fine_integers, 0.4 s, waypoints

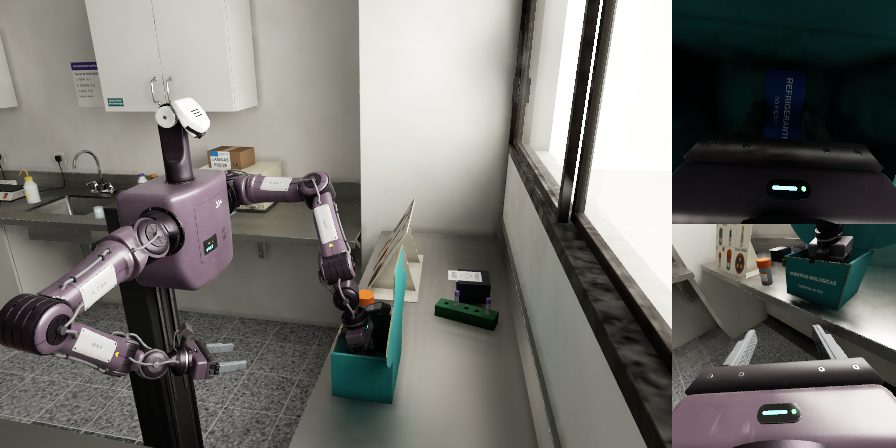R 233 -148 106, 66 70 -29, 73 -69 0, 80. L 571 -28 51, 31 0 -95, 1 -100 0, 54. Base. Camera 759 -1084 837, -24 91 -34, 97 24 -3
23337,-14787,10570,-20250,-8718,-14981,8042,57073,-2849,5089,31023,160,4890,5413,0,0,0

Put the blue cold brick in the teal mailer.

23325,-14794,10612,-20266,-8737,-14976,8042,57012,-2850,2059,31030,153,4861,6613,1,0,-2
